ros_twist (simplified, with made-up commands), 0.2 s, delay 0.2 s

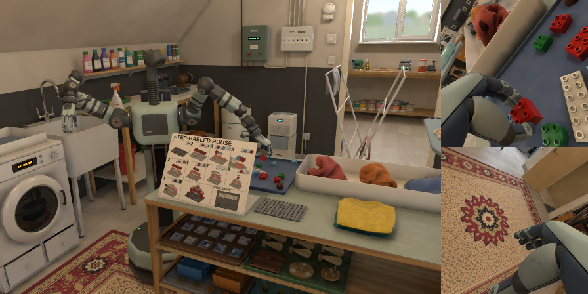R 436 -356 291, 0 0 -100, 100 0 0, 81, tips 13 -10 103, 18 89 104, 3 90 105, -11 90 102. L 385 581 72, -2 0 -100, -51 -86 1, 26, tips 13 -19 104, 20 -58 105, 5 -59 105, -8 -36 47. Base. Camera 2085 174 701, -94 10 -31, 11 99 -2

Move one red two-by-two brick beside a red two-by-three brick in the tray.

right_twist: {linear: {x: -0.002, y: 0.000, z: 0.001}, angular: {x: 0.00, y: 0.00, z: 0.00}}
right_gripper: {position: 0.081}
right_thumb: {thumb_x: 0.000, thumb_y: 0.000, thumb_z: 0.000}
right_index: {index_x: 0.000, index_y: 0.000, index_z: 0.000}
right_middle: {middle_x: 0.000, middle_y: 0.000, middle_z: 0.000}
right_ring: {ring_x: 0.000, ring_y: 0.000, ring_z: 0.000}
left_twist: {linear: {x: 0.207, y: -0.074, z: 0.001}, angular: {x: 0.02, y: 0.01, z: -0.64}}
left_gripper: {position: 0.012}
left_thumb: {thumb_x: 0.000, thumb_y: 0.000, thumb_z: 0.000}
left_index: {index_x: 0.000, index_y: 0.000, index_z: 0.000}
left_middle: {middle_x: 0.000, middle_y: 0.000, middle_z: 0.000}
left_ring: {ring_x: 0.000, ring_y: 0.000, ring_z: 0.000}
cmd_vel: {linear: {x: 0.000, y: 0.000}, angular: {z: 0.00}}
